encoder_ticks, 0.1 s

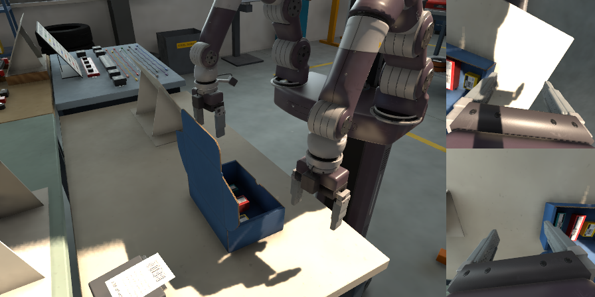R joints 3 20 14 112 0 34 -4, 411 -208 962, -1 0 -100, -1 100 0, 94. L joints 4 39 -3 114 0 30 -5, 444 216 924, -1 0 -100, 0 100 0, 94. Torso joints 710. Base. Camera 923 494 1404, -54 -67 -52, -77 64 -3
2083,2280,2212,3319,2048,2435,2008,94,2097,2493,2011,3347,2054,2394,1994,94,710,0,0,2048

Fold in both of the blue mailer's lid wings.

2084,2283,2211,3316,2048,2436,2008,94,2095,2495,2011,3344,2053,2396,1995,94,710,-12,51,1981
